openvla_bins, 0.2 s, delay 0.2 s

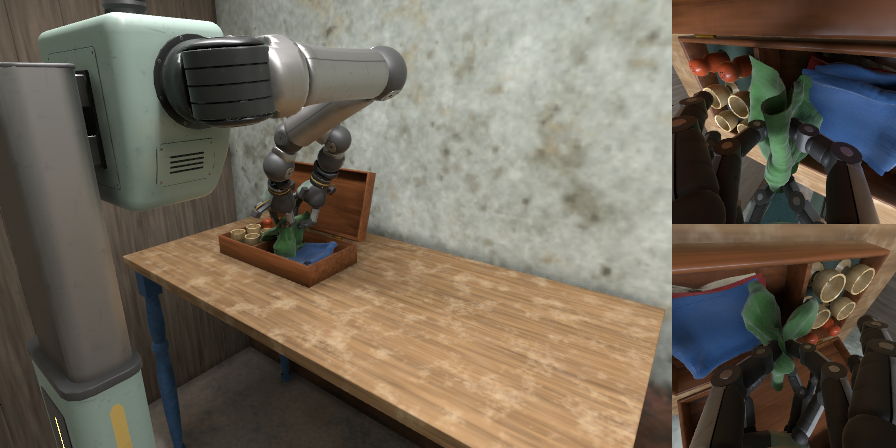R -162 -5 1220, -9 59 80, -80 -53 29, 0, tips 0 -10 146, 23 80 145, 0 7 148, -23 78 145. L -114 -4 1290, -43 77 46, 62 63 -47, 0, tips 0 10 143, 23 -78 145, 0 -8 144, -23 -77 145. Base. Camera 520, -2 -95 -32

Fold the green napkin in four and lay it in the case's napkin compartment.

128 128 128 128 128 128 0 128 128 128 128 128 128 128 128 128 128 128 128 128 127 129 128 128 128 0 128 128 128 128 128 128 128 128 128 128 128 128 128 128 128
